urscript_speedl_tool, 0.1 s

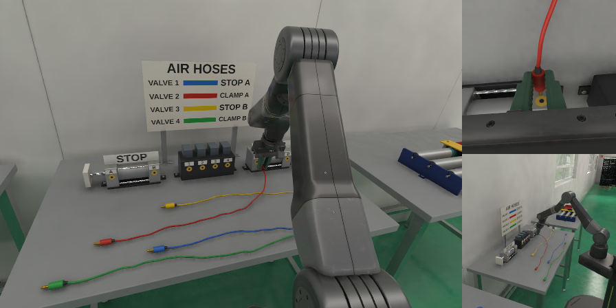R 160 516 874, -8 96 25, -95 0 -32, 15. Base. Camera 1423, 4 47 88, 100 -7 0

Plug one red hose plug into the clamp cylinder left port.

speedl(in_tool([-0.009, 0.004, 0.007, 0.00, 0.00, 0.00]), a=5)
rq_move(255)
set_base([0.000, 0.000, 0.00])
